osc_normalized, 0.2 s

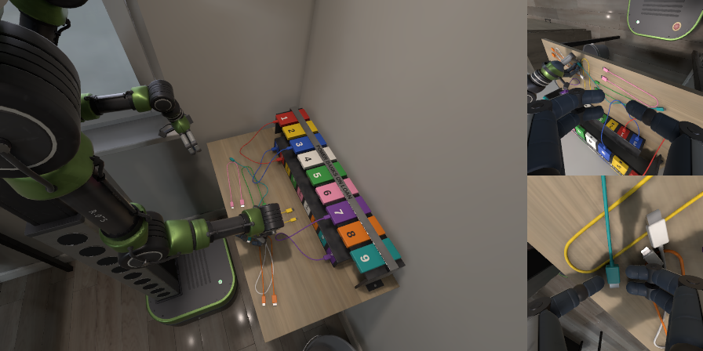R 327 -164 3, 0 0 -100, 85 -53 -1, 25, tips 0 -22 130, 12 21 130, -12 21 131. L 230 158 187, 24 -53 -82, 0 84 -54, 25, tips 0 22 130, 12 -20 130, -12 -21 131. Base. Camera 256 -504 910, 20 54 -82, 94 -33 1

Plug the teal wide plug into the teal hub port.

[0.015, 0.025, -0.008, 0.000, 0.000, 0.000, 0.60, 0.000, 0.000, 0.000, 0.000, 0.000, 0.000, 0.000, 0.000, 0.000, 0.000, 0.000, 0.000, 0.000, 0.000, 0.000, 0.60, 0.000, 0.000, 0.000, 0.000, 0.000, 0.000, 0.000, 0.000, 0.000, 0.000, 0.000, 0.000]
